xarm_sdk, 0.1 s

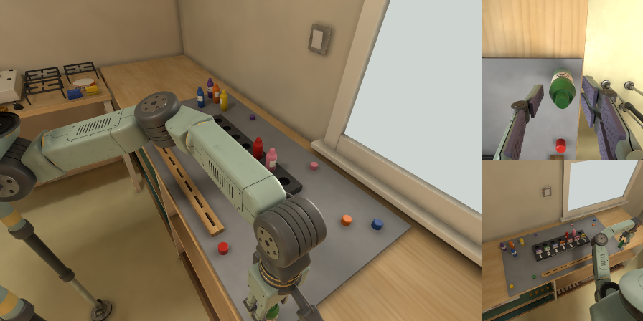R 584 -496 97, 0 0 -100, -100 0 0, 55. Base. Camera 431 -614 606, 43 64 -64, 84 -54 2
arm.set_servo_cartesian([584.0, -496.4, 96.6, 179.8, 0.0, -90.1])
arm.set_gripper_position(386)
base.move(0.0, 0.0, 0.0)

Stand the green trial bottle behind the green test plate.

arm.set_servo_cartesian([583.7, -496.6, 80.7, 179.7, 0.0, -90.2])
arm.set_gripper_position(209)
